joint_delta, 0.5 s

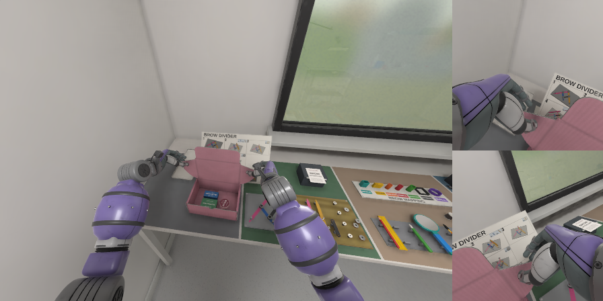R joints 34 12 -23 106 -10 -59 93, 584 -91 182, 56 54 -63, 70 -72 0, 28, tips 15 25 124, 21 68 126, 4 69 125, -12 69 122. L joints 39 13 4 91 33 -54 40, 624 201 183, 39 -67 -63, -87 -50 0, 27, tips 15 -26 125, 21 -68 126, 4 -69 125, -12 -69 122. Torso joints 469. Base. Camera 153 3 635, 77 3 -64, 3 -100 0

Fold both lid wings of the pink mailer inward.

R503499483480484514523491t500506499i500495499m500496499r500497500 L493501484492496523509490t500494499i500505499m500504499r500504500
